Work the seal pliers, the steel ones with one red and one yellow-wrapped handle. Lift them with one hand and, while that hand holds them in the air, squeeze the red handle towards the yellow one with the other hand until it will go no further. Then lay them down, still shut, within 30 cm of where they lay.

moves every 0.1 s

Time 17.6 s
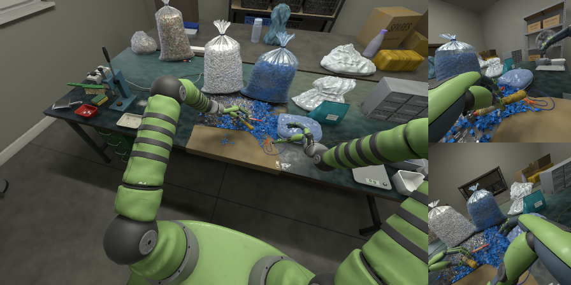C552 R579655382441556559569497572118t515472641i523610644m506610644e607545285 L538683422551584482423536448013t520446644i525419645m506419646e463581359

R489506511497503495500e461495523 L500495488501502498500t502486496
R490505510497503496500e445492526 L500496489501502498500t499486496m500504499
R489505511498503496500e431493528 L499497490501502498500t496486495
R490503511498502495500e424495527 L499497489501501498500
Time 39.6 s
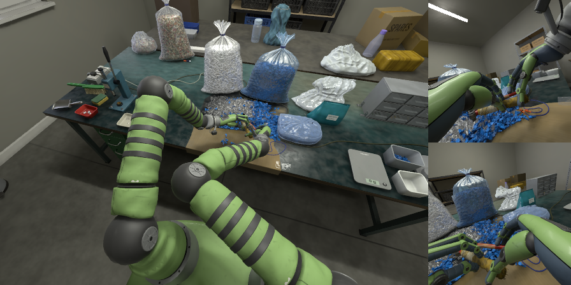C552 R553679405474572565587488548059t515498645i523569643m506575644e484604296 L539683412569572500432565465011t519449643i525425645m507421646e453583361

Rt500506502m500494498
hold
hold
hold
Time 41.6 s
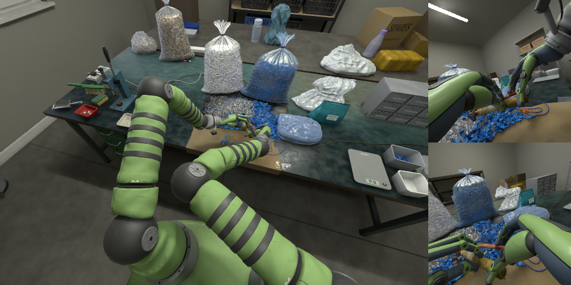C552 R553679405474572565587488548059t515498645i523569643m506574643e484604296 L539683412569572500432565465011t518449643i525425645m507421646e453583361

hold
hold
Rt500506501i500498500m500497500
Rt501504501
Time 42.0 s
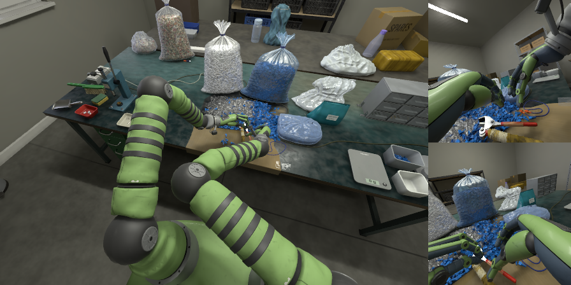C552 R553679405474572565586488549047t514505646i522566642m506569642e484604296 L539683412569572500432565465000t519438641i524428645m507426645e453582361

Rt501502501i500503501m500503501
Rt500492502i501513502m500512502
Rt500484500i501526502m500520502
Rt500481496i501528500m500520501
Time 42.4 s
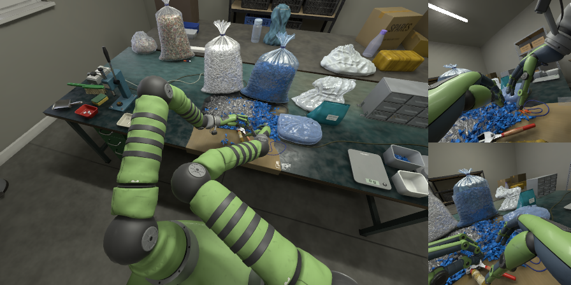C552 R553679405474572565586488549073t515496648i523585645m506585645e484604296 L539683412569572500432565465000t519438641i524428645m507426645e453583361

Rt500484495i500519499m500518499
Rt500490496
Rt501498499
Rt500500499
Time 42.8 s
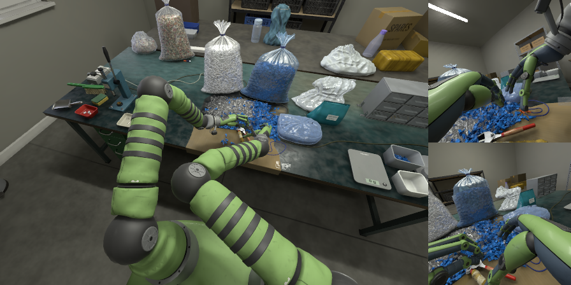C552 R553679405474572565586488549099t515484644i523598644m506598644e484604296 L539683412569572500432565465000t519438641i524428645m507426645e453583361

Rt500500499
Rt500498498
R501498497
R503494494
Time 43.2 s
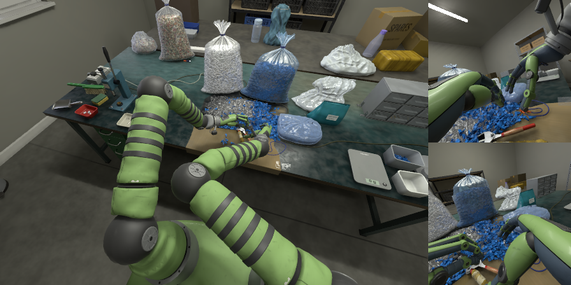C552 R553679405474572565586488549099t515484643i523598644m506598644e484604296 L539683412569572500432565465000t519438641i524428645m507426645e453583361

R505489489e495499494
R507482483e494498491
R510476477e490501487 L501501496500499500500
R514471471e492494487 L502504489500498500500
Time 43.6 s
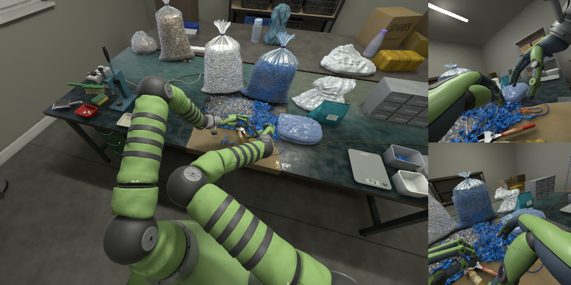C552 R555673399474571565586488549100t515483643i523598644m506598644e482603293 L539683412569572500433565464000t519438641i524428645m507426645e453582361

R517465467e494485487 L504508480500496500500
R520463463 L505514472500493500500
R522463462 L506519467501491501500
R523465462 L506523466501489501500
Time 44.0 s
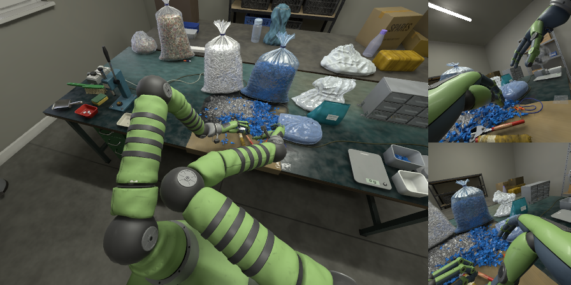C552 R562661388474571565586488549100t515483643i523598644m506598644e480597289 L540688403569572506435565459000t519438641i524428645m507426645e453582361

R522468465 L505527468501489501500
R520472469 L505530472501489500500
R518476473 L504531477501491500500
R517481477 L503529483500493500500
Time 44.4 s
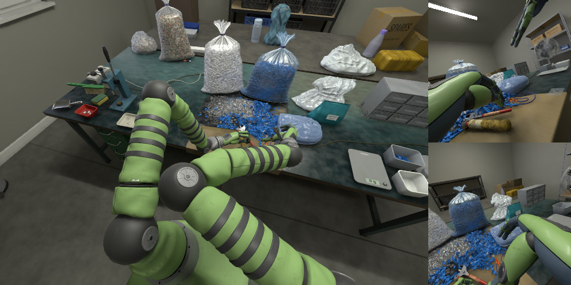C553 R574653380473571565586488550100t515483643i523598644m506598644e488590288 L547699397567573516441565452000t519438641i524428645m507426645e460588364

R513486482 L502526489
R508491489 L501521494
L501515497500500502500
L501509498497499506500
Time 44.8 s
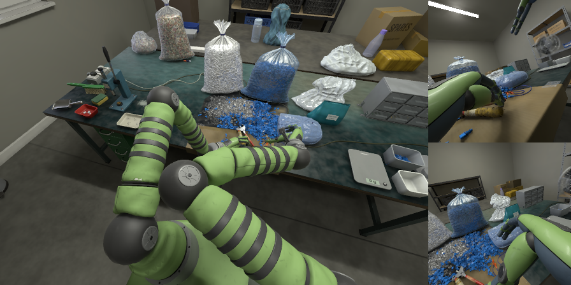C552 R571649374474572565586488549100t515483643i523598644m506598644e483586287 L542705393567573516441564451000t519438641i524428645m507426645e456594364

L502503499495499509500
L502500500493499511500
L501500500493499511500
L501500500494499510500
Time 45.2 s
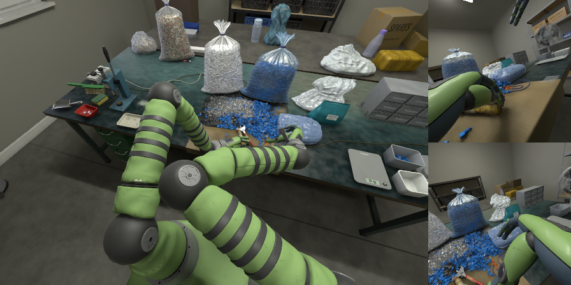C553 R576650376473572564586488550100t515483643i523598644m506598644e489586288 L547707395557581512435553445000t520435640i525427645m507426645e464590364

L500500499496499508500
L500500499
hold
L499500499499500501500
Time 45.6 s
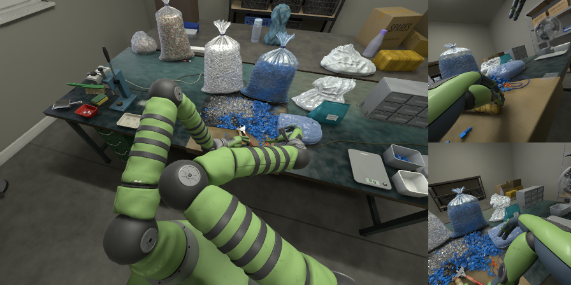C553 R576650377473572564586488550100t515483643i523598644m506598644e489587288 L547707395553585510433548443000t520434639i525426645m507426645e466586362

Lt501498499
hold
Lt501497499
hold
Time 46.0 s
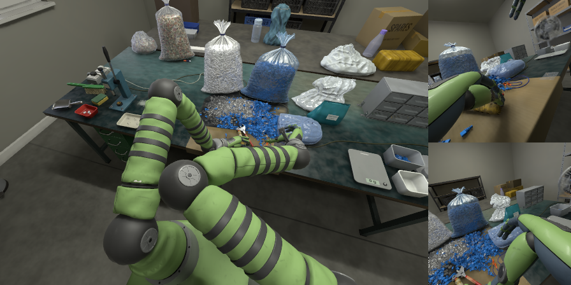C552 R571649375474572565586488549100t515483643i523598644m506598644e483585287 L541706393552585508432547444000t520436640i525427645m507426645e460585361

hold
hold
hold
hold
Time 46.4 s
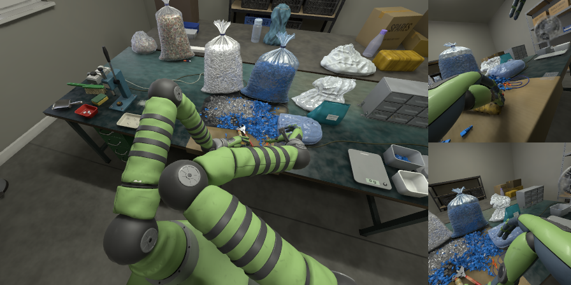C552 R571649374474572565586488549100t515483643i523598644m506598644e483585286 L541706393552585508432547444000t520437640i525427645m507426645e460585361

hold
hold
hold
hold
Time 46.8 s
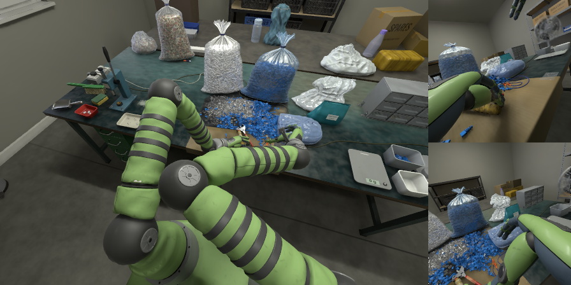C552 R571649374474572565586488549100t515483643i523598644m506598644e483585286 L541706393552585509432547444000t520437640i525427645m507426645e460585361

hold
hold
hold
hold
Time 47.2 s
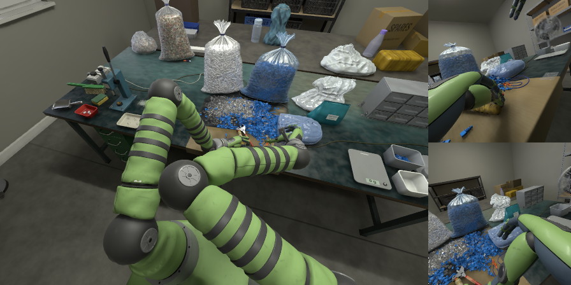C552 R571649374474572565586488549100t515483643i523598644m506598644e483585287 L541706393552585509432547444000t520437640i525427645m507426645e460585361

hold
hold
hold
hold
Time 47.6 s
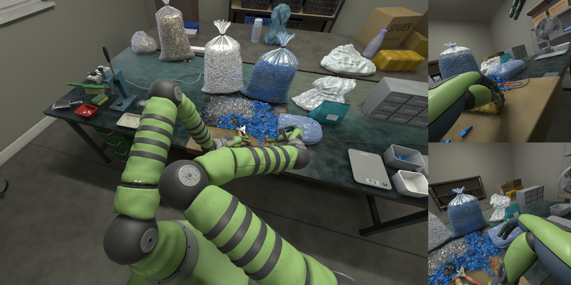C552 R571649374474572565586488549100t515483643i523598644m506598644e483585286 L541706393552585509432547444000t520437640i525427645m507426645e460585361

hold
hold
hold
hold
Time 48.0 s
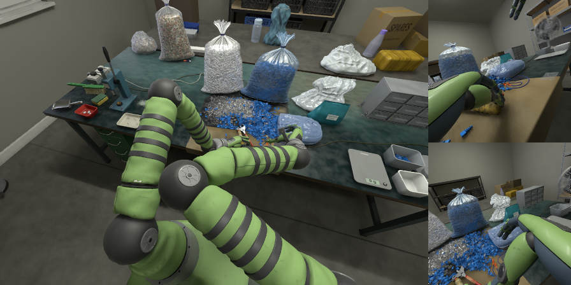C552 R571649374474572565586488549100t515483643i523598644m506598644e483585287 L541706393552585509432547444000t520437640i525427645m507426645e460585361

hold
hold
hold
hold
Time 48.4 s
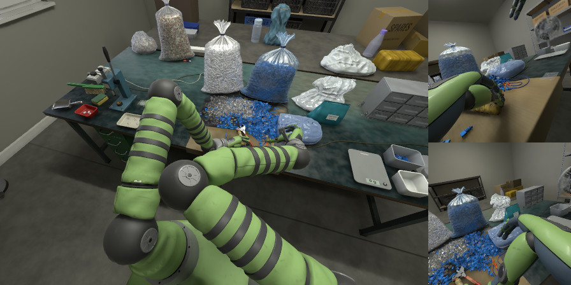C552 R571649374474572565586488549100t515483643i523598644m506598644e483585287 L541706393552585509432547444000t520437640i525427645m507426645e460585361

hold
hold
hold
hold
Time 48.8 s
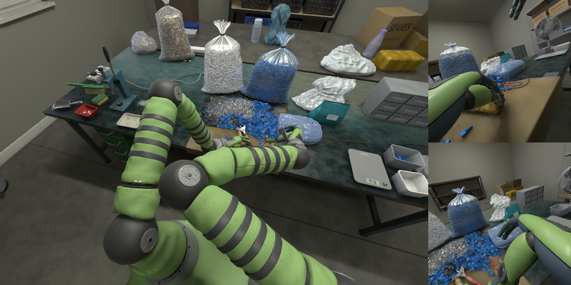C552 R571649374474572565586488549100t515483643i523598644m506598644e483585287 L541706393552585509432547444000t520437640i525427645m507426645e460585361

hold
hold
hold
hold
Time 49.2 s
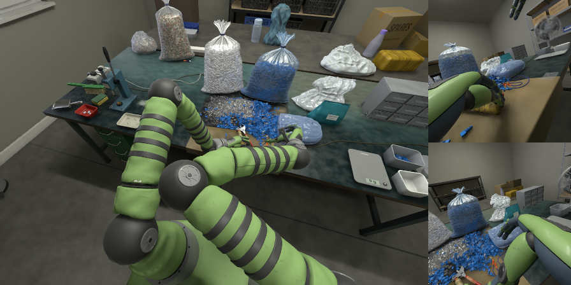C552 R571649374474572565586488549100t515483643i523598644m506598644e483585287 L541706393552585509432547444000t520437640i525427645m507426645e460585361

hold
hold
hold
hold
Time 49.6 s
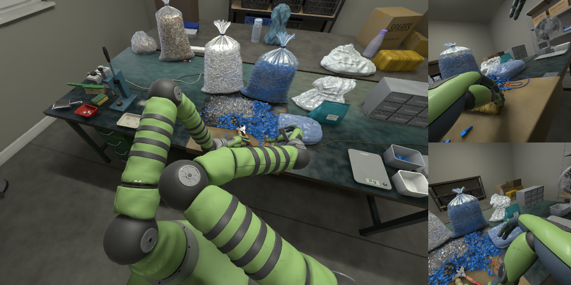C552 R571649374474572565586488549100t515483643i523598644m506598644e483585287 L541706393552585509432547444000t520437640i525427645m507426645e460585361

hold
hold
hold
hold
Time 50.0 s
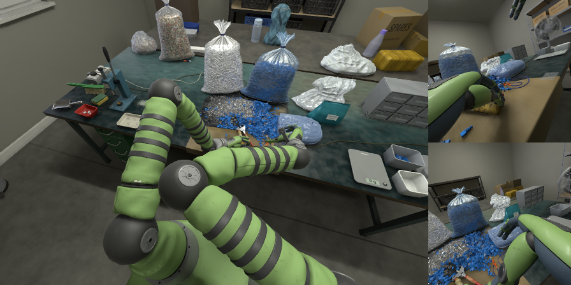C552 R571649374474572565586488549100t515483643i523598644m506598644e483585287 L541706393552585509432547444000t520437640i525427645m507426645e460585361

hold
hold
hold
hold
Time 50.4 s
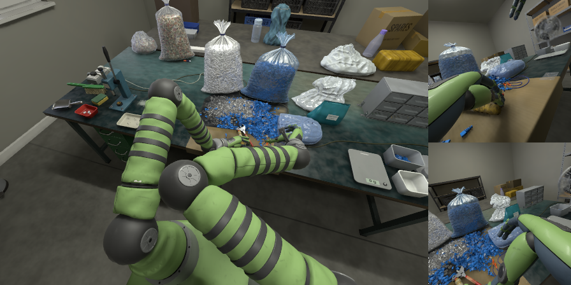C552 R571649374474572565586488549100t515483643i523598644m506598644e483585287 L541706393552585509432547444000t520437640i525427645m507426645e460585361

hold
hold
hold
hold
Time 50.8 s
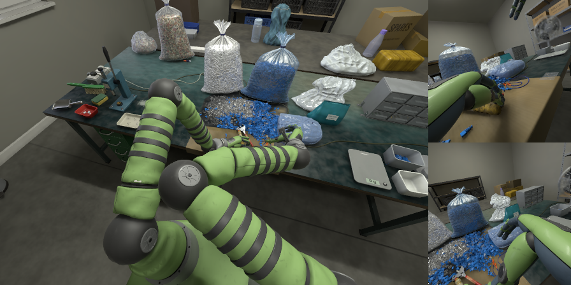C552 R571649374474572565586488549100t515483643i523598644m506598644e483585287 L541706393552585509432547444000t520437640i525427645m507426645e460585361

hold
hold
hold
hold
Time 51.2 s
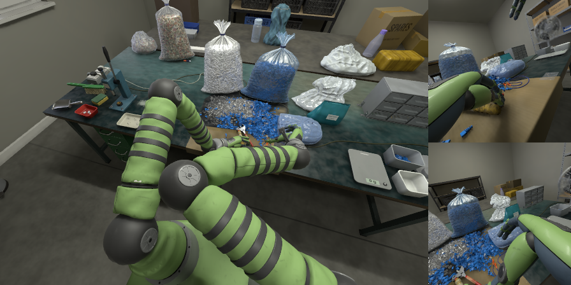C552 R571649374474572565586488549100t515483643i523598644m506598644e483585287 L541706393552585509432547444000t520437640i525427645m507426645e460585361

hold
hold
hold
hold
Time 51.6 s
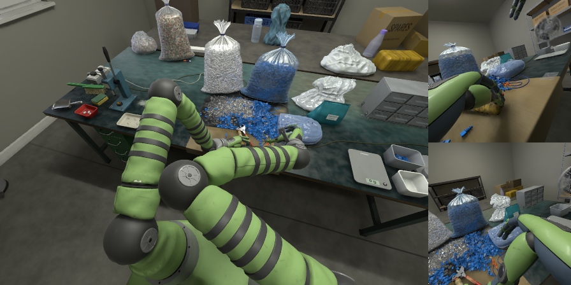C552 R571649374474572565586488549100t515483643i523598644m506598644e483585287 L541706393552585509432547444000t520437640i525427645m507426645e460585361

hold
hold
hold
hold
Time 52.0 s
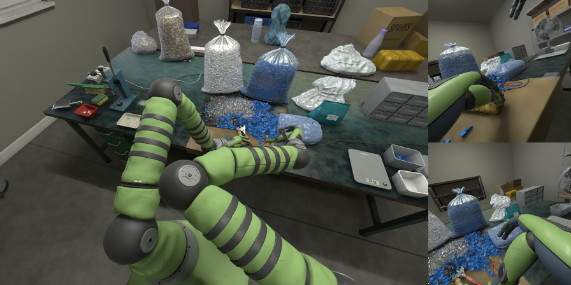C552 R571649374474572565586488549100t515483643i523598644m506598644e483585287 L541706393552585509432547444000t520437640i525427645m507426645e460585361

hold
hold
hold
hold
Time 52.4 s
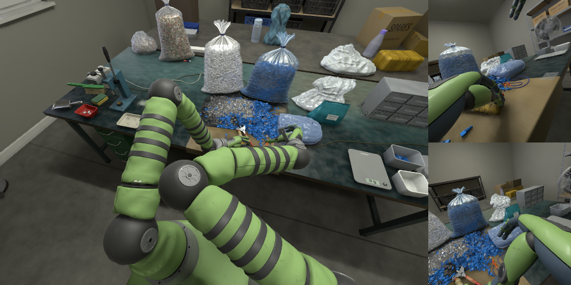C552 R571649374474572565586488549100t515483643i523598644m506598644e483585287 L541706393552585509432547444000t520437640i525427645m507426645e460585361

hold
hold
hold
hold
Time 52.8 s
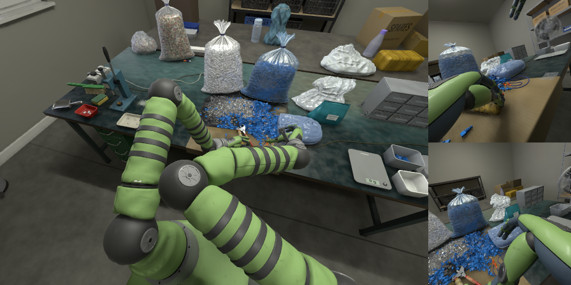C552 R571649374474572565586488549100t515483643i523598644m506598644e483585287 L541706393552585509432547444000t520437640i525427645m507426645e460585361

hold
hold
hold
hold
